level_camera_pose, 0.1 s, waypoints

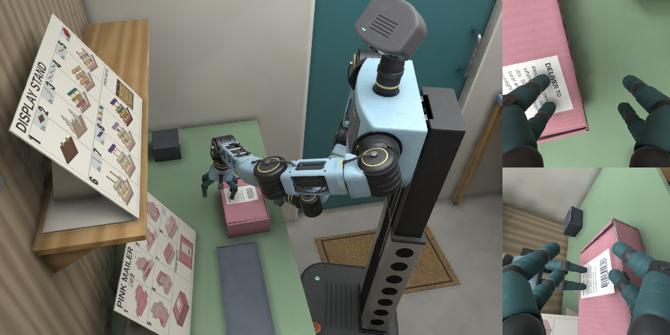R 19 1116 1051, -66 28 70, 46 88 9, 57, tips 19 -36 131, 19 36 131, -19 36 131, -19 -36 131. L -144 1155 1045, -15 99 -1, -99 -15 -1, 80, tips 18 48 131, 19 -48 131, -19 -46 131, -19 48 131. Base. Camera 2068, -2 70 71, 100 2 0
R505779513434528570546588509057t500500500i500500500m500500500r500500500 L464789511485599499401485499080t500500500i500500500m500500500r500500500 B500500500

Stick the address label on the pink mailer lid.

R505779513434528570546588509056t500499500 L463790511483598500402483498062i500511501m500501501
